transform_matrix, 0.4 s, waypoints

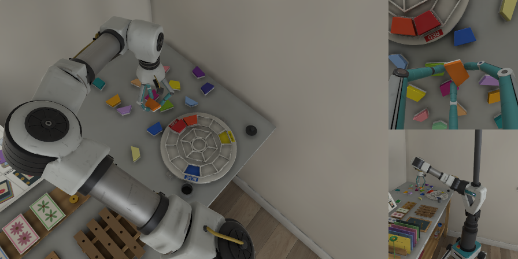R 115 -722 73, 1 0 -100, 92 -40 1, 39, tips 0 -23 200, 27 15 201, -21 12 200. Base. Camera 178 -226 818, -20 -42 -88, -95 30 7
matrix: 0.397 0.918 0.006 0.115 0.918 -0.397 -0.002 -0.722 0.001 0.006 -1.000 0.073; gripper: 0.039; thumb: 0.000 -0.023 0.200; index: 0.027 0.015 0.201; middle: -0.021 0.012 0.200
base: 0.000 0.000 0.000

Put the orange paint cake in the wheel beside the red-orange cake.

matrix: 0.097 0.995 0.001 -0.018 0.995 -0.097 0.005 -0.657 0.005 0.000 -1.000 0.073; gripper: 0.025; thumb: 0.000 -0.019 0.199; index: 0.018 0.010 0.198; middle: -0.015 0.011 0.199
